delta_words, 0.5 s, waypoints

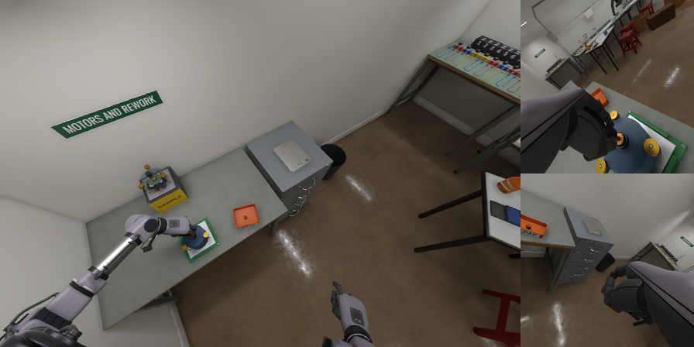R 261 773 -77, 1 100 0, 31 0 95, 0, tips 32 78 94, 26 110 121, 5 41 64, -11 37 59, -27 36 54. L -332 863 178, 0 100 0, -98 0 -21, 15, tips 15 -33 124, 22 -63 125, 5 -63 125, -12 -43 56, -28 -40 51. Base. Camera 1019, 0 87 50, 100 0 0

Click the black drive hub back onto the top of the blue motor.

R right 0 tipaway 0i500500500m500500500r500500500l500500500 L right 4 down 3 away 4 tipaway 0 close 15t502481493i499511497m500509496r500500500l500500500 B500500500
